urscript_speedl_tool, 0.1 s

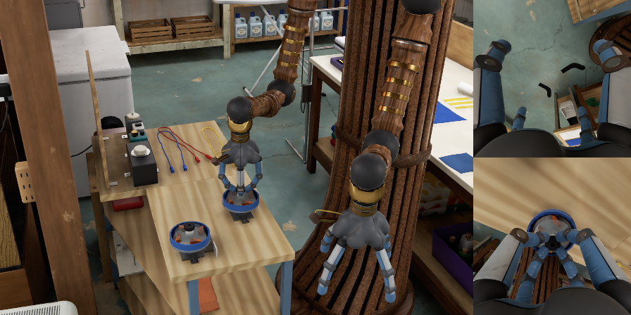R 7 985 1557, 1 100 0, 1 0 100, 24, tips 0 -21 178, 23 0 178, 0 23 178, -21 0 178. L 286 911 1058, 0 100 0, -58 0 82, 195, tips 0 110 179, 110 0 179, 0 -110 179, -110 0 179. Base. Camera 1089, 0 49 87, 100 1 0

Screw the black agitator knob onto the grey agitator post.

speedl(in_tool([0.000, 0.000, 0.000, 0.00, 0.00, 0.00]), a=5) # right
rq_move(243) # right
set_thumb([0.000, -0.050, 0.031]) # right
set_index([0.075, -0.011, 0.058]) # right
set_middle([0.007, 0.080, 0.063]) # right
set_ring([-0.065, 0.012, 0.054]) # right
speedl(in_tool([0.000, 0.000, 0.000, 0.00, 0.00, 0.00]), a=5) # left
rq_move(0) # left
set_thumb([0.000, 0.000, 0.000]) # left
set_index([0.000, 0.000, 0.000]) # left
set_middle([0.000, 0.000, 0.000]) # left
set_ring([0.000, 0.000, 0.000]) # left
set_base([0.000, 0.000, 0.00])
